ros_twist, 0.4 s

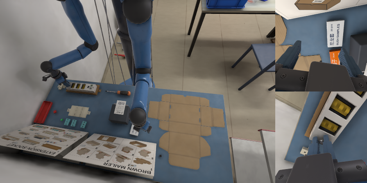R 373 -313 60, 0 0 -100, 51 86 0, 14. L 388 360 107, 0 0 -100, 0 -100 0, 94. Base. Camera 504 496 921, -34 -30 -89, -50 86 -10

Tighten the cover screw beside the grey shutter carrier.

right_twist: {linear: {x: 0.000, y: 0.000, z: 0.000}, angular: {x: 0.00, y: 0.00, z: 0.00}}
right_gripper: {position: 0.007}
left_twist: {linear: {x: 0.000, y: 0.000, z: 0.000}, angular: {x: 0.00, y: 0.00, z: 0.00}}
left_gripper: {position: 0.094}
cmd_vel: {linear: {x: 0.000, y: 0.000}, angular: {z: 0.000}}
